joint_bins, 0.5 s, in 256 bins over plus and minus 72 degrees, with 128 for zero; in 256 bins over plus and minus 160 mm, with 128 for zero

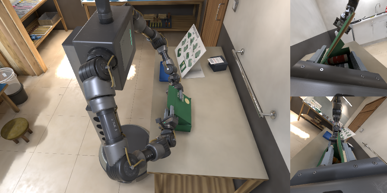R joints 29 49 -75 100 -13 39 -19, 365 -99 973, -1 100 0, 63 1 77, 34. L joints 32 35 -85 84 0 40 4, 395 32 912, 6 -100 3, -86 -7 -51, 76. Torso joints 877. Base. Camera 368 -776 1821, -14 66 -74, 99 15 -5

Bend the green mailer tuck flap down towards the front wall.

128 128 128 129 128 127 128 0 128 128 128 128 128 128 128 176 128 128 128 128
